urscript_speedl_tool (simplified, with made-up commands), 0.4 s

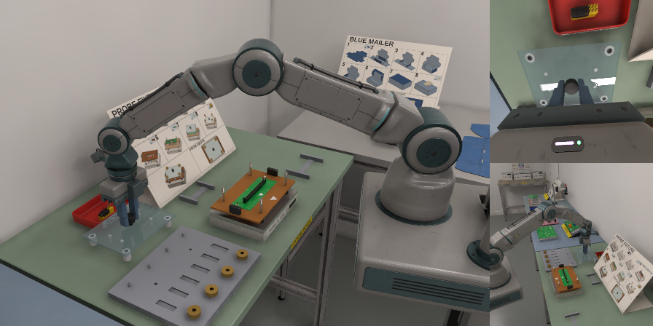R -284 659 912, -1 100 0, 50 0 87, 25. Base. Camera 725, 0 48 88, 100 0 0

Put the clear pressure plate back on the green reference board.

speedl(in_tool([-0.096, 0.114, -0.193, 0.00, 0.00, 0.00]), a=5)
rq_move(220)
set_base([0.000, 0.000, 0.000])
